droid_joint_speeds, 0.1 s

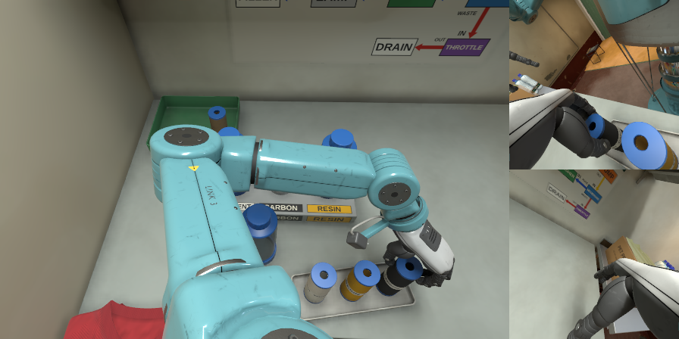R joints 96 37 -89 124 54 -89 87, 460 -106 258, 0 0 -100, 100 0 0, 96, tips 15 -12 123, 21 106 124, 4 106 125. L joints 61 54 -78 120 84 -53 -32, 352 124 116, 1 0 -100, 0 100 0, 39, tips 15 -18 125, 21 -74 126, 4 -72 125. Torso joints 349. Base. Camera 71 256 671, 48 32 -82, 53 -85 -2

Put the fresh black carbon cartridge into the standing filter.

[0.00, 0.00, 0.00, 0.00, 0.00, 0.00, 0.00, 0.00, 0.000, 0.000, 0.000, 0.000, 0.000, 0.000, 0.000, 0.000, 0.000, 0.00, 0.00, 0.00, 0.00, 0.00, 0.00, 0.00, 0.76, 0.010, -0.136, -0.029, 0.000, 0.073, -0.020, -0.001, 0.031, -0.017, 0.000, 0.000, 0.000, 0.00]
